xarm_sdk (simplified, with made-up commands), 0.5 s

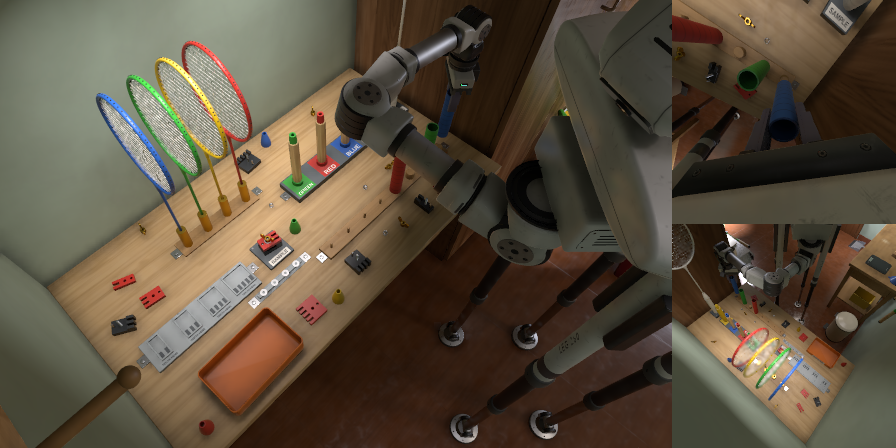R 275 -477 205, 0 0 -100, 2 -100 0, 32. Base. Camera 574 429 1092, 0 -52 -85, -100 0 0
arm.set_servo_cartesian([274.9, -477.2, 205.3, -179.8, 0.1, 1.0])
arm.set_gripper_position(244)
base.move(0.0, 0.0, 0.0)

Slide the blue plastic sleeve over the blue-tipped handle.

arm.set_servo_cartesian([343.5, -491.0, 258.1, -179.9, 0.1, 1.0])
arm.set_gripper_position(199)
base.move(-0.1, 0.1, 0.0)
